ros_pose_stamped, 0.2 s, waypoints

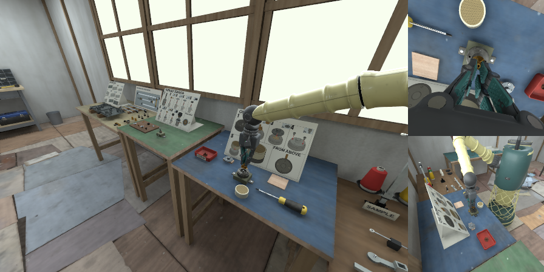R 763 -174 103, -1 0 -100, 59 81 0, 9. Base. Camera 142 4 551, 89 4 -46, 5 -100 0
pose: {position: {x: 0.7635, y: -0.1744, z: 0.1026}, orientation: {x: -0.309, y: -0.951, z: 0.000, w: 0.004}}
gripper: {position: 0.0086}
base: {forward: 0.0000, left: 0.0000, turn_left: 0.000}

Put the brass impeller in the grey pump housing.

pose: {position: {x: 0.7637, y: -0.1748, z: 0.1003}, orientation: {x: -0.309, y: -0.951, z: 0.000, w: 0.003}}
gripper: {position: 0.0000}
base: {forward: 0.0000, left: 0.0001, turn_left: 0.000}
